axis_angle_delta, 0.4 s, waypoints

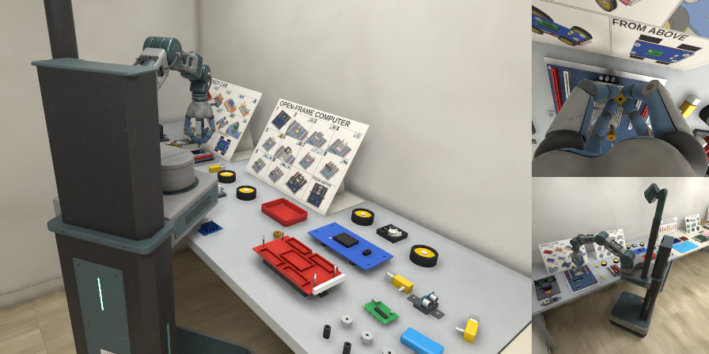R 614 193 70, 0 0 -100, -93 -36 0, 15, tips 0 -16 157, 16 0 157, 0 18 157, -18 0 156. Base. Camera -762 -521 558, 88 27 -39, 32 -95 5

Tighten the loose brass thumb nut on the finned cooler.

position: -0.1 0.0 0.2; rotation: 0.17 0.12 0.98 0.1; gripper: 1.9; thumb: 0.0 -0.3 0.0; index: 0.4 0.0 0.0; middle: 0.0 0.4 0.0; ring: -0.3 0.0 0.0
base: 0.0 0.0 0.0
